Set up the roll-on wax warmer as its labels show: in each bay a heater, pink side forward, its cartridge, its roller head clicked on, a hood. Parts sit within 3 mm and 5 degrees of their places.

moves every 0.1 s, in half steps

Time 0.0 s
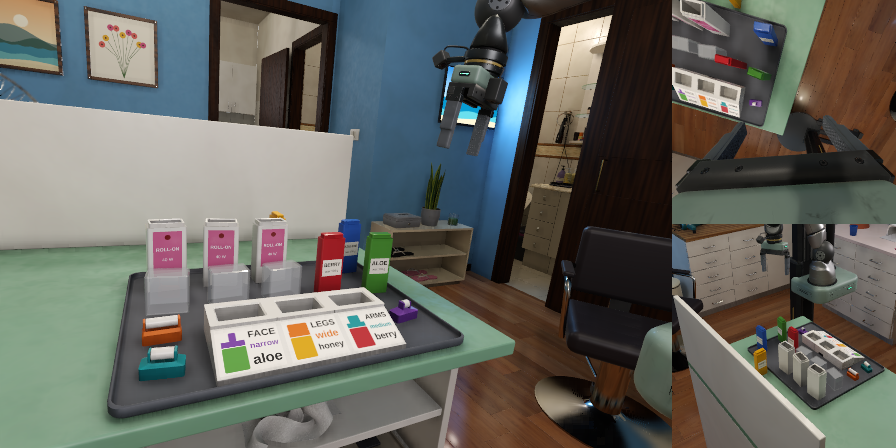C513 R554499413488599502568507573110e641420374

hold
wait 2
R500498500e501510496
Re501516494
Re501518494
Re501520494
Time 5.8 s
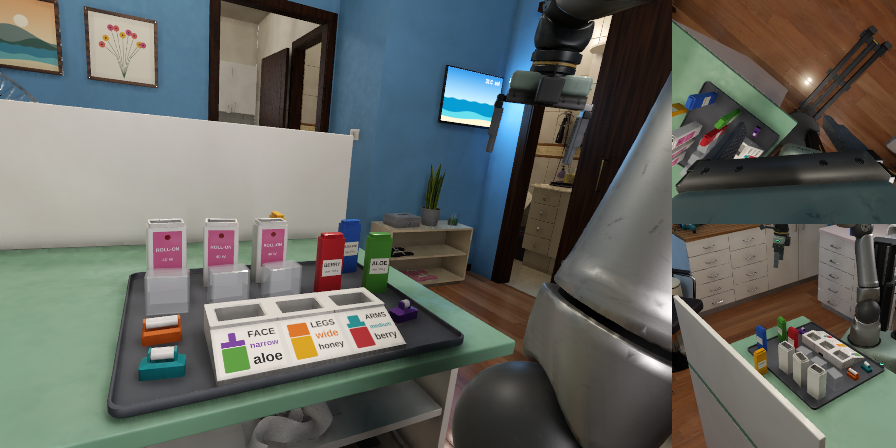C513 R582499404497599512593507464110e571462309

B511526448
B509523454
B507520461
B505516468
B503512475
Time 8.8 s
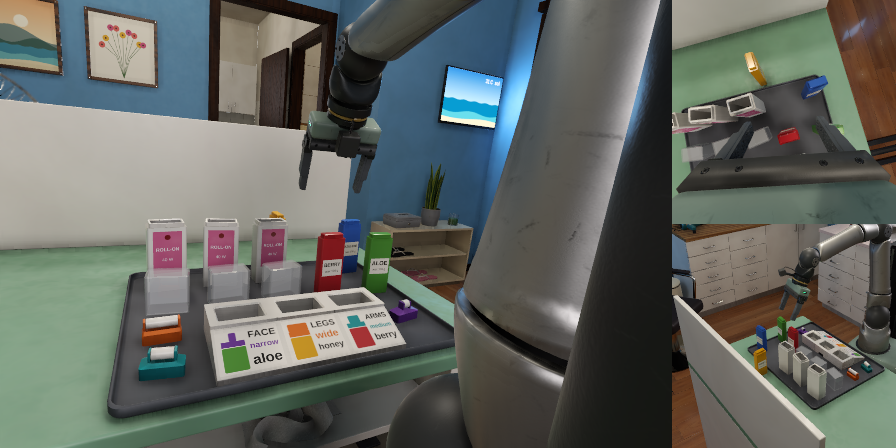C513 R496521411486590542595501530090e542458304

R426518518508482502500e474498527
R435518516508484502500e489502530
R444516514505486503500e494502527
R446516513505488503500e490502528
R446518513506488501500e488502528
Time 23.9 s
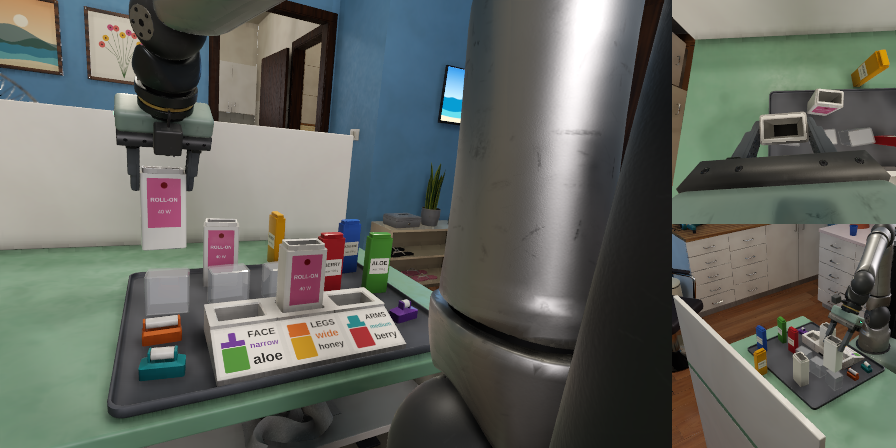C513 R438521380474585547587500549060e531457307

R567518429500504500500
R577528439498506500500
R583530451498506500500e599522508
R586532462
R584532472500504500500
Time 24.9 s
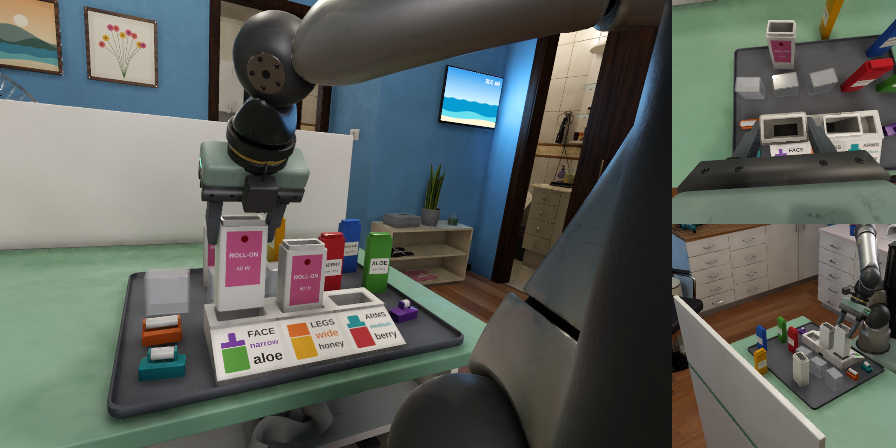C513 R471533362476584548590500544060e570467307

hold
hold
R500514500
R500530500
R500538500
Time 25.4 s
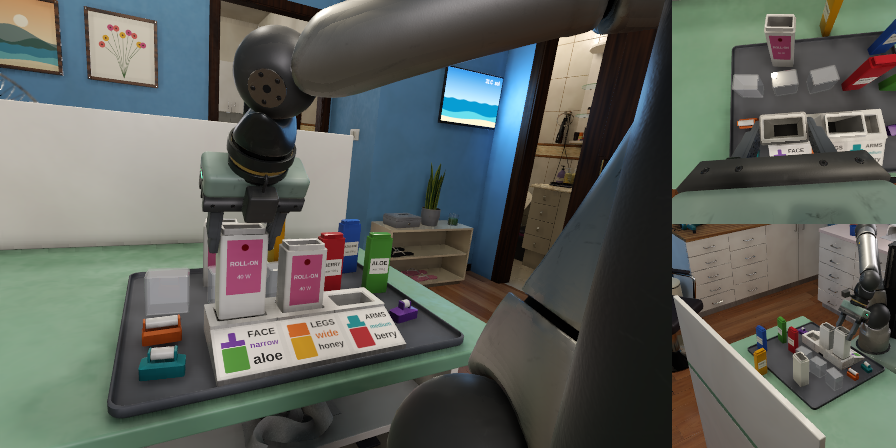C513 R471537362476584548590500544060e569466307

R500538500
R500522500
hold
hold
R500502500498500500514
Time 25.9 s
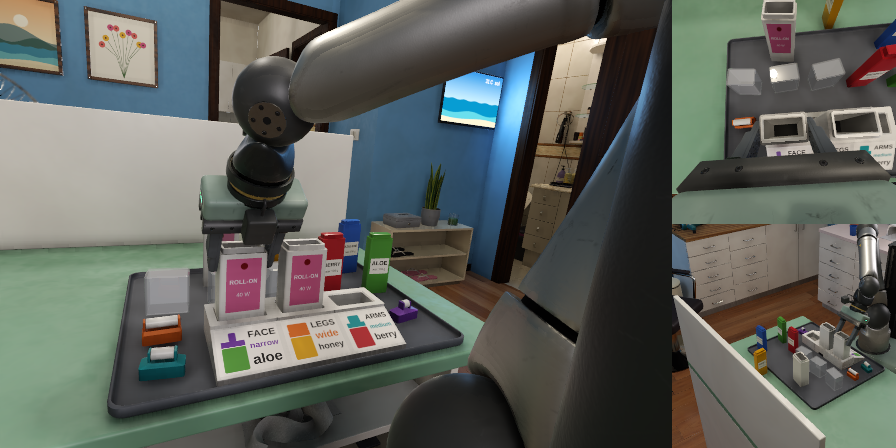C513 R471542362476584548590500544060e567466307

hold
hold
hold
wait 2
R500476500
R500450500
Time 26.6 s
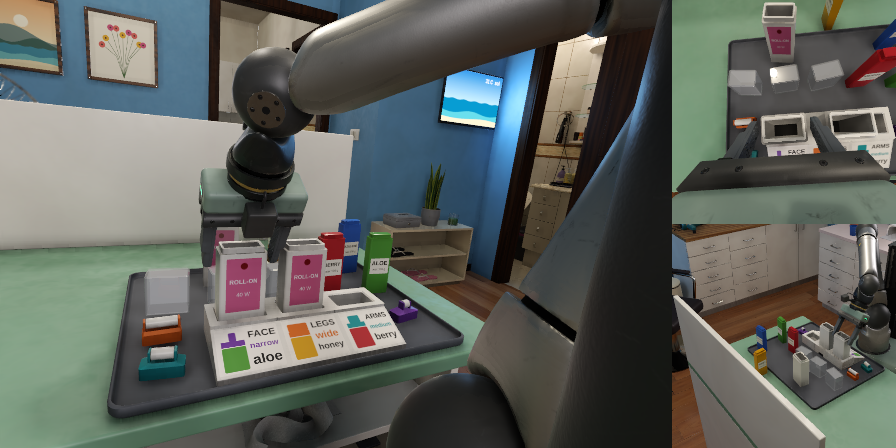C513 R471539362477585548590500544074e568466307

R497422505500502500500
R492406517e506502511
R484416537500502500500e482492515
R475442558500504500500e457482511
R464480578500508498500e430474509
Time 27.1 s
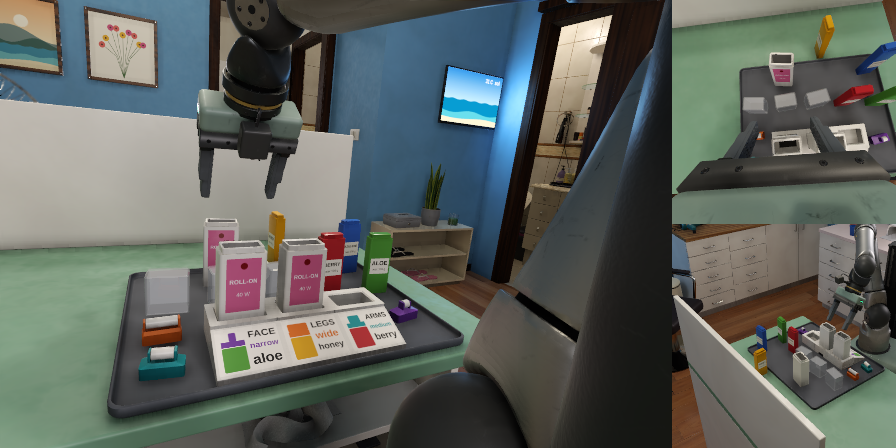C513 R467519372478585548591500541074e566465309

R459510593500510500500e408468506
R456528597500510500500
R458534597500510500500
R456540595500508500500
R459540591502508500500
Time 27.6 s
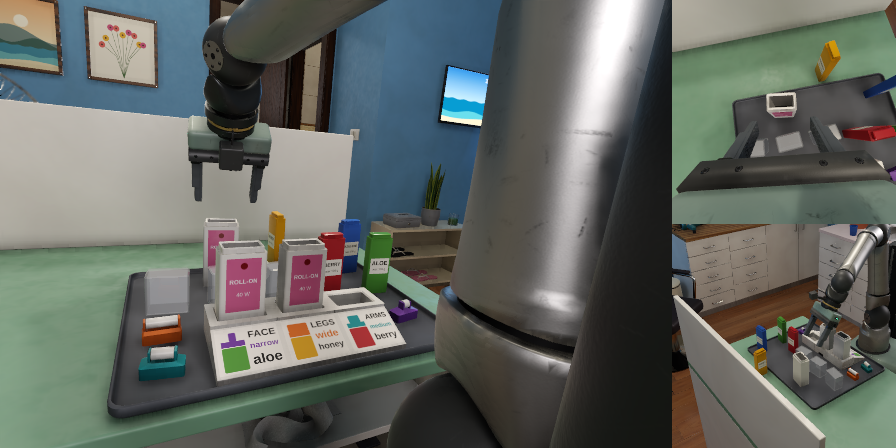C513 R455527398483586548594500533074e534457309

R467536577502506500500
R475532556502504500500
R489524530
R497518512
hold
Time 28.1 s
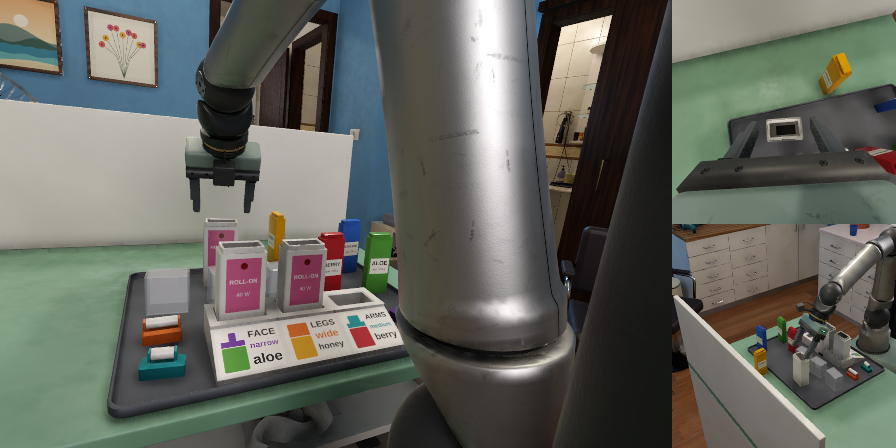C513 R451534408484585550595500531074e509459306

hold
hold
R500524500
R498548500
R498556500
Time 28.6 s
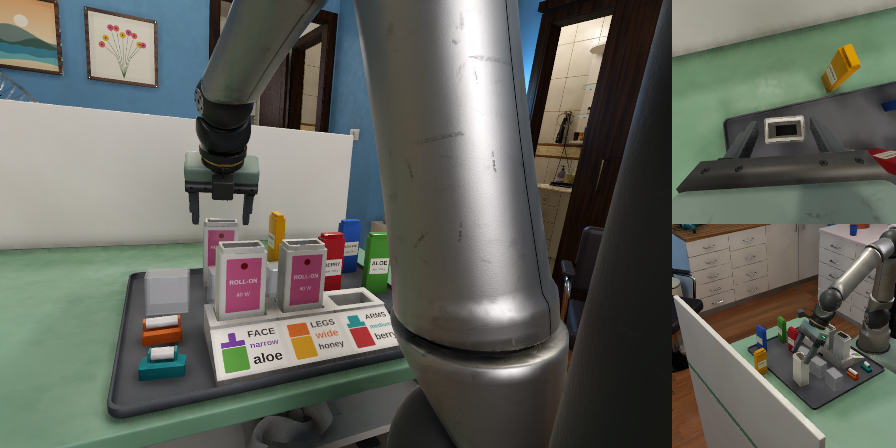C513 R451541408484585550595500531074e506459307

R500548500
R500528500
R502510500
hold
hold
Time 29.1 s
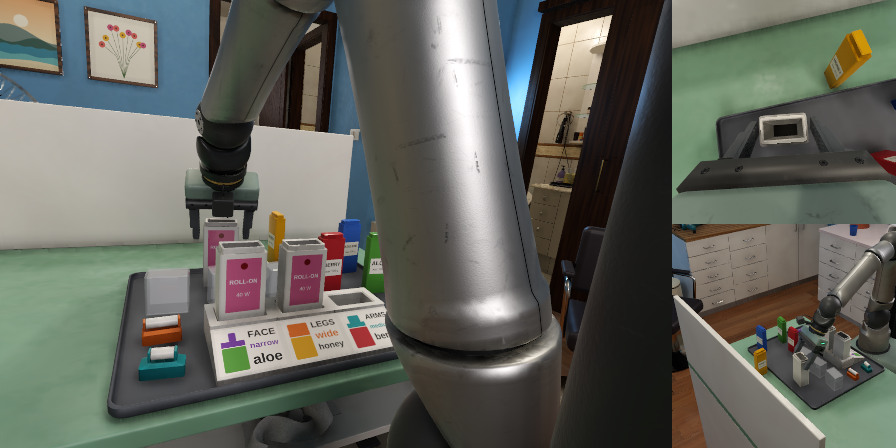C513 R451546408484585550595500531074e503460307

R498500500500500500480
hold
R500500500
hold
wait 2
Re493502494
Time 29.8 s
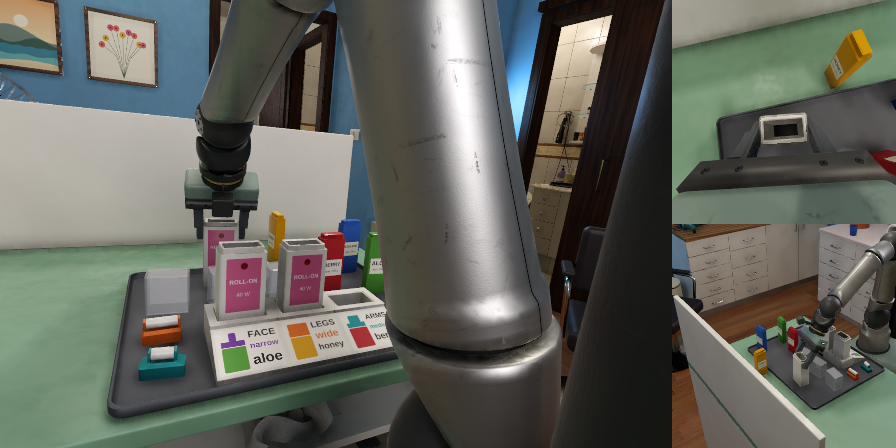C513 R451546408484585550595500531060e503460307

hold
Re484504488
R500492500
R504474501
R514450503e530492492
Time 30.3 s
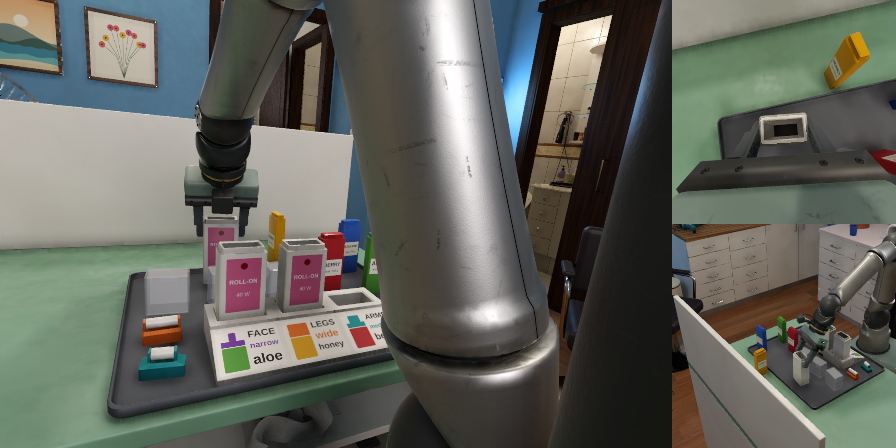C513 R451543408484585550595500531060e502460305

R531428501e560486497
R547418500500498502500e596482509
R563426502500496502500e640484535
R570438499500496500500e662498553
R579440495500496500500e658514543
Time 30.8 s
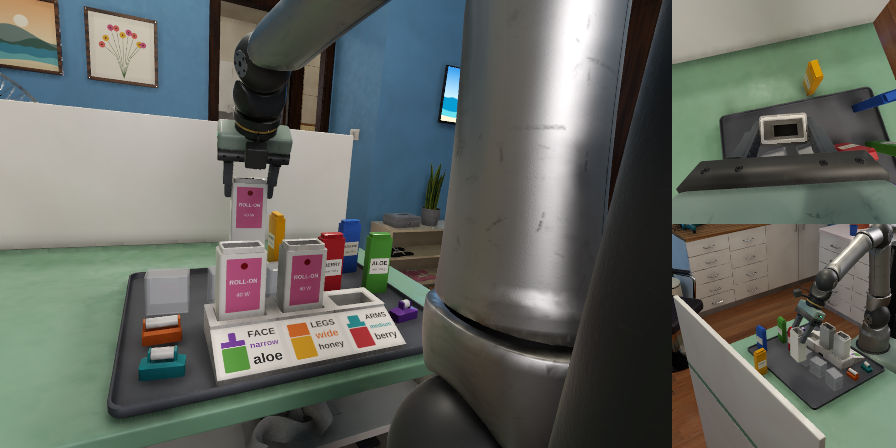C513 R465524408483585549594500533060e532457311

R583442488500496500500e639522521
R587446478500494500500
R587450468500494500500
R587458458500494500500
R583468449500492500500
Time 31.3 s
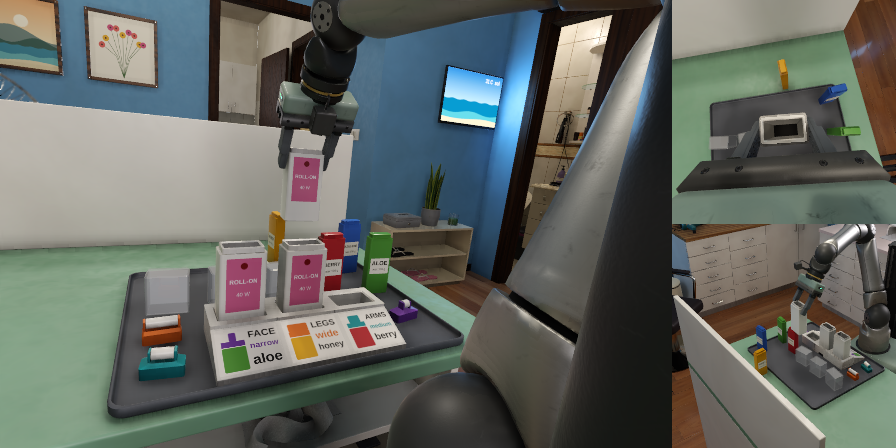C513 R488510401480585549593501537060e567465311

R579484440500492500500
R572506432498494500500
R560536433498494498500
R548562439e577560476
R533582454498496500500e579570513
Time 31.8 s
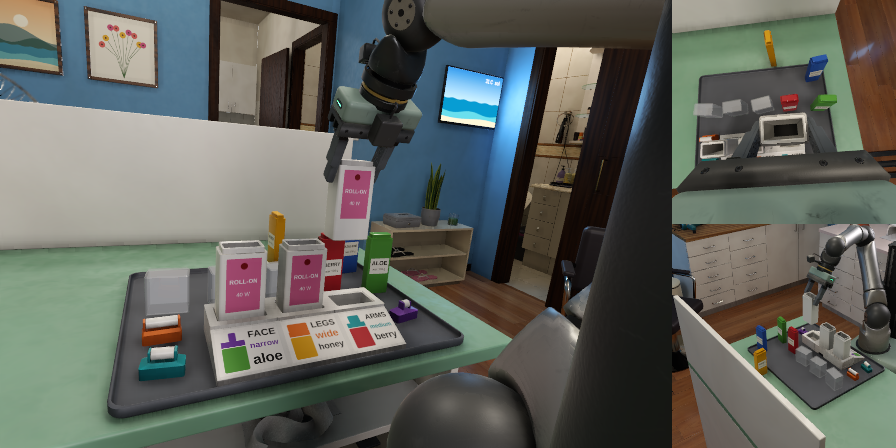C513 R507515385478585548591500542060e590480301

R519588471e560558524
R505576485e532534513
R502556492e519522515
R502532498e514518520
R502516498e511514517
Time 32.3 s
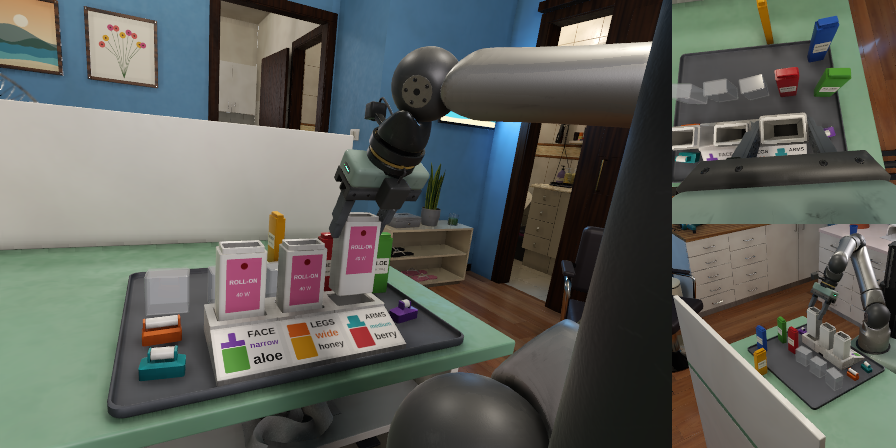C513 R510533381477585547590501543060e600490307

Re504508509
hold
hold
hold
R500514502
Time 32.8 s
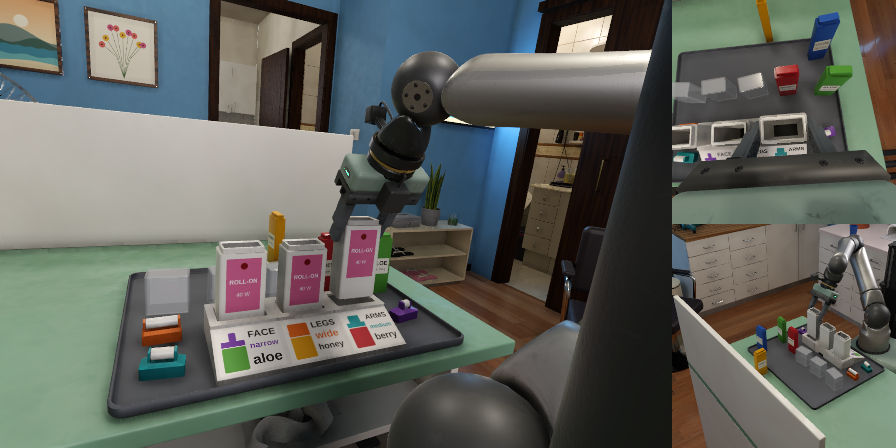C513 R510534380477585547590501543060e601491308

R500530502
R500538500
R498538498
R498524498
hold
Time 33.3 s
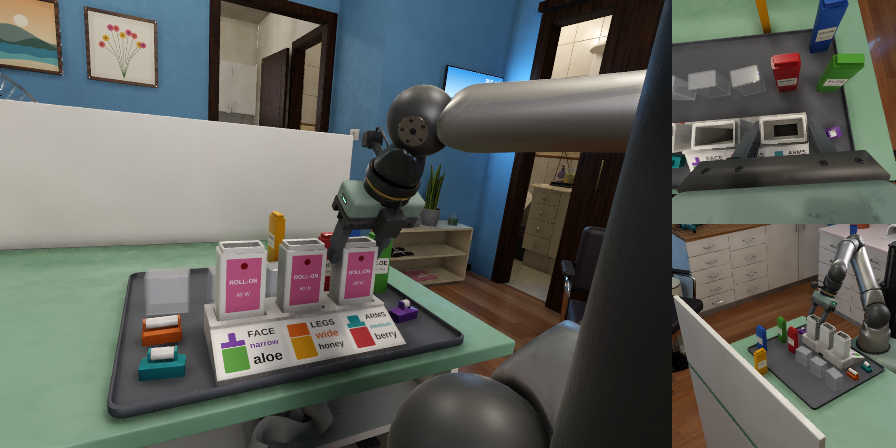C513 R510542381477585547590500543060e601491308

hold
R500502500500500500514
hold
R500500500
hold
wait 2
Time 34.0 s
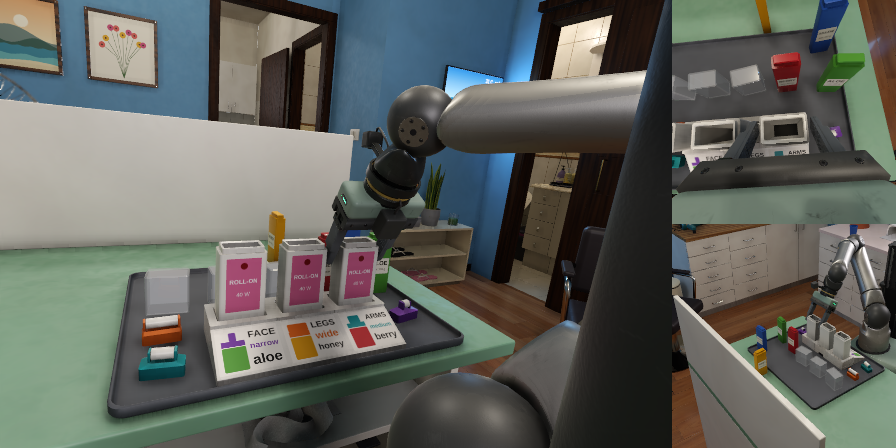C513 R510542381477585547590500543074e601491307

R500476500
R499448504
R495420511e493492513
R491408521e485486523
R486428536498498500500e475476531
